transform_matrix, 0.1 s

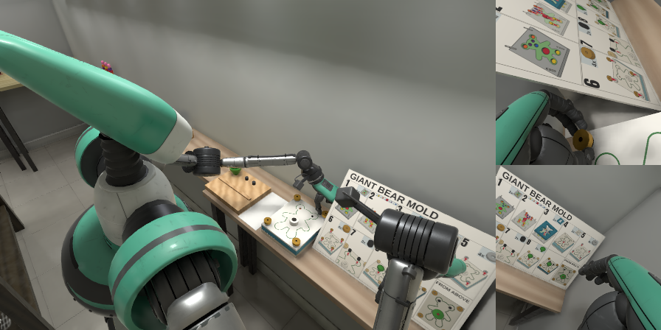R 338 -401 369, 0 0 -100, 100 0 0, 96, tips 15 -12 123, 21 106 124, 4 106 125, -13 107 122, -28 104 102. L 581 -47 68, 0 0 -100, -47 88 0, 23, tips 17 -28 125, 24 -66 125, 6 -66 126, -10 -40 62, -21 -39 56. Base. Camera -12 -479 810, 42 68 -60, 83 -55 -3
right matrix: -0.001 1.000 0.000 0.338 1.000 0.001 0.001 -0.401 0.001 0.000 -1.000 0.369; gripper: 0.096; thumb: 0.015 -0.012 0.123; index: 0.021 0.106 0.124; middle: 0.004 0.106 0.125; ring: -0.013 0.107 0.122; little: -0.028 0.104 0.102
left matrix: -0.885 -0.466 0.005 0.581 -0.466 0.885 0.004 -0.047 -0.006 0.001 -1.000 0.068; gripper: 0.023; thumb: 0.017 -0.028 0.125; index: 0.024 -0.066 0.125; middle: 0.006 -0.066 0.126; ring: -0.010 -0.040 0.062; little: -0.021 -0.039 0.056
base: 0.000 0.000 0.000

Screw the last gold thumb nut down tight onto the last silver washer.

right matrix: -0.001 1.000 0.000 0.338 1.000 0.001 0.001 -0.400 0.001 0.000 -1.000 0.369
left matrix: -0.645 -0.764 -0.005 0.579 -0.764 0.645 0.002 -0.046 0.002 0.005 -1.000 0.068; gripper: 0.026; thumb: 0.016 -0.027 0.125; index: 0.023 -0.069 0.126; middle: 0.006 -0.069 0.126; little: -0.021 -0.039 0.057
